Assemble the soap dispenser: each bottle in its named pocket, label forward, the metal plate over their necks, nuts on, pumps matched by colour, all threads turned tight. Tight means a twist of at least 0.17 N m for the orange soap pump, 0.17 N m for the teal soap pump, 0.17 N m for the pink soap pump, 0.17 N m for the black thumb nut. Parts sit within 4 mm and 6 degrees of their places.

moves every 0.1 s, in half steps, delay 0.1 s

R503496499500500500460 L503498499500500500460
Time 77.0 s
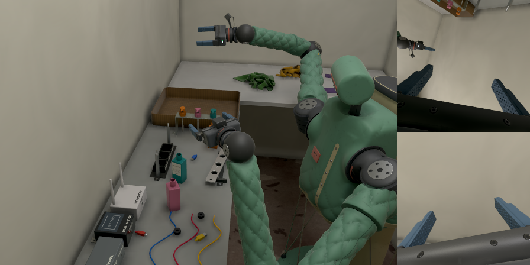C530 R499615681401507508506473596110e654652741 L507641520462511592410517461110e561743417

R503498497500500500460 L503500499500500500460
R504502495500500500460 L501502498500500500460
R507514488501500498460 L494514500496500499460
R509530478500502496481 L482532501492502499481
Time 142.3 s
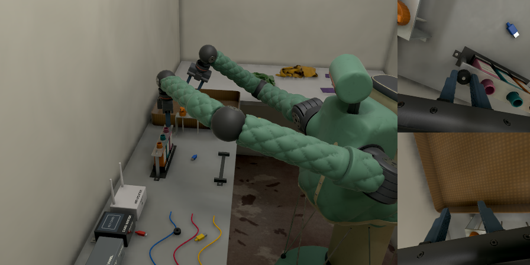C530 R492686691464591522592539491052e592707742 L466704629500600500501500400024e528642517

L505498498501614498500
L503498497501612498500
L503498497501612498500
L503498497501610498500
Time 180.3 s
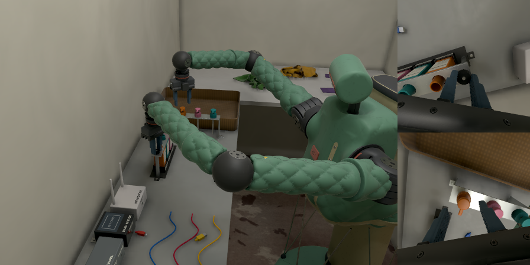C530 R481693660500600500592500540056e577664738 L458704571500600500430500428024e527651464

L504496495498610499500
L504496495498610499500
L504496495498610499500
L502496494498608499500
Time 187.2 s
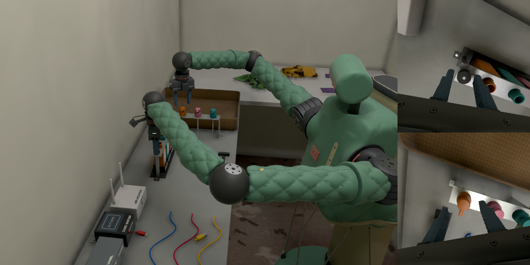C530 R481694660500600500592500540056e578664738 L458702571500600500497500600037e525660463

R504542500 L524450449503500510500
R503542497 L537456418502500516500
R504530495 L546466402503500520500
R503520499 L552474392503500525500
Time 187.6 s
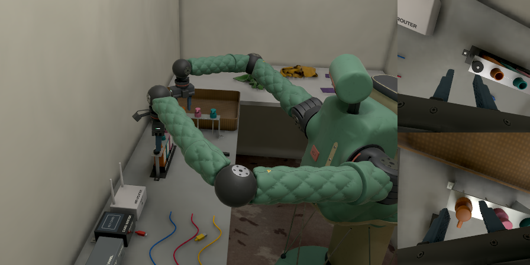C530 R481703661500600500591500541056e578668739 L462693561493600501497499600037e529656452

R502510501 L553480388505500526500
R502502501 L553484390503500525500
R503500499500500500460 L553486390503500525500
R503498499500500500460 L551486393504500523500
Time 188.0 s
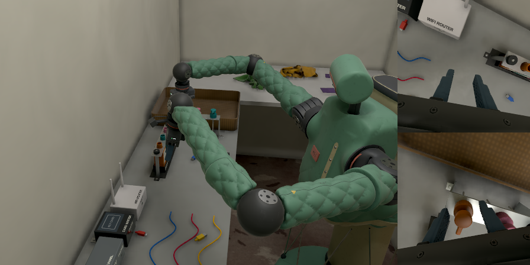C530 R481706660500600500591500541056e579670739 L472689541477597504497496600037e543655424

R503496499500500500460 L547486403503500520500e574508407
R502496501502500501461 L540488421501500513500
L531490439501500507500
R503496499500500500500 L519494464
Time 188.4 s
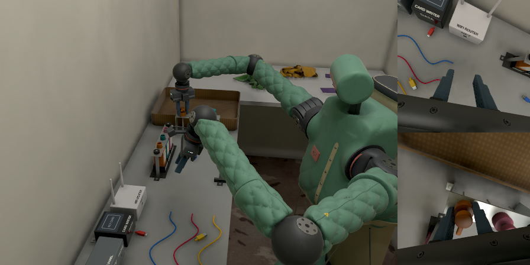C530 R481706661500600500591500541032e579670739 L483686517460591505498493600037e560656402

L510496480
L506498491
hold
R503496499
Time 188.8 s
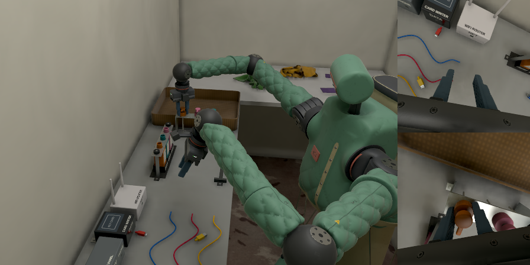C530 R481706661500600500591500541032e579670739 L485686512459591506499493600037e564657398

L503496499499500502500
hold
hold
hold
R503492499
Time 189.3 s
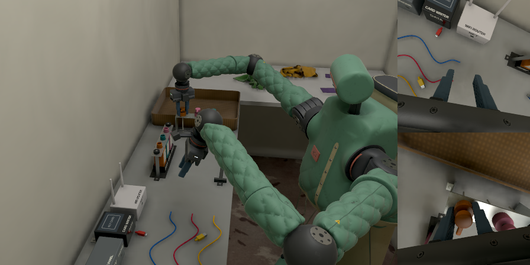C530 R481706660500600500591500541032e579670739 L485686512458591506499493600037e564657398

R503486499
R503468499500496500500
R503448499500490500500
R503420499500478500500
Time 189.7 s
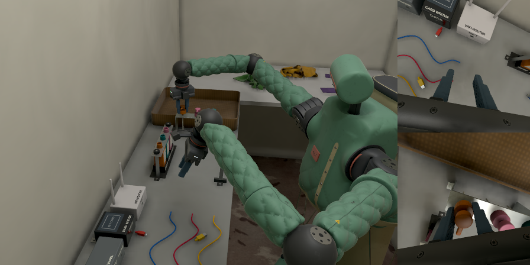C530 R481704661500600500591500542032e578669739 L485686512458591506499493600037e564657398

R503402497500464500500
R503394497500454500500e484446485
R501400492500448500500e481444482
R494422467500448500500e472430474
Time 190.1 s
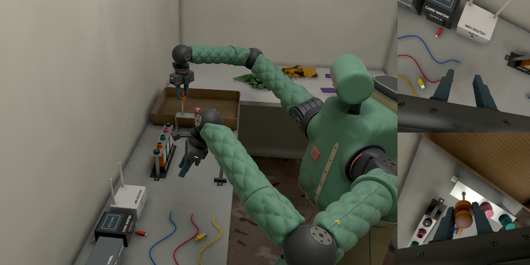C530 R481683660500600500575500566032e577660737 L485686512458591506499493600037e564657398

R486444438502448501500
R478462409502442501500 L503498497
R472476387500436500500
R469486378498434499500
